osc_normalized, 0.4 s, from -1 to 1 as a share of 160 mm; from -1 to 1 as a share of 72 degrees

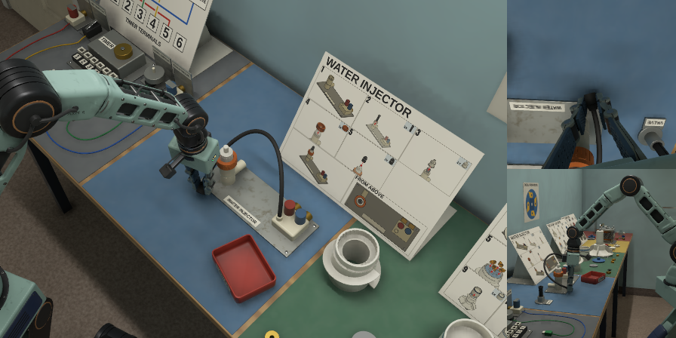R 489 -279 35, 9 0 -100, 7 100 1, 21. Base. Camera -175 -672 1149, 55 21 -81, 37 -93 0

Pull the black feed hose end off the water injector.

[0.000, -0.008, -0.028, 0.005, 0.005, 0.001, 1.00, 0.000, 0.000, 0.000]
